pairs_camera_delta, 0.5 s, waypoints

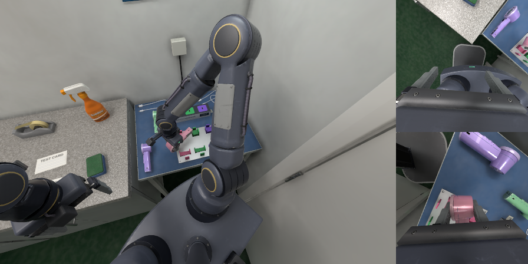R -123 64 722, -5 52 85, -75 -58 32, 45. L -287 193 383, 0 54 84, 69 -61 39, 110. Base. Head -45 58. Camera 736, 0 -53 -85

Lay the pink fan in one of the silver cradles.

R: position x=+39 y=+1 z=-7 rotation rx=+0.5 ry=-20.4 rz=-36.2 grip=-10 | L: rotation rx=+0.0 ry=-0.1 rz=+0.0 | base forward=+0 left=+0 turn_left=+0.0 | head pan=+0.1 tilt=-0.1
